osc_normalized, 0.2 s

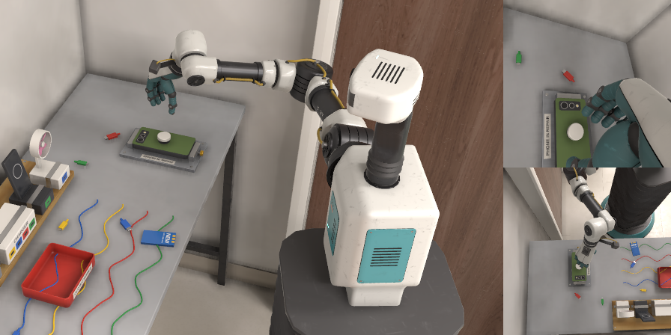R 432 -571 1071, -5 14 -99, 66 -74 -14, 52, tips 14 14 125, 21 80 125, 4 80 125, -12 81 122, -27 83 109. Base. Camera 378 1009 2230, -9 -75 -65, -100 6 7

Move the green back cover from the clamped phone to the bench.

[0.019, -0.092, -0.152, -0.010, -0.056, -0.194, -0.08, 0.000, 0.000, 0.000, 0.000, 0.000, 0.000, 0.000, 0.000, 0.000, 0.000, 0.000, 0.000, 0.000, 0.000, 0.000, 0.000, 0.000, 0.000]
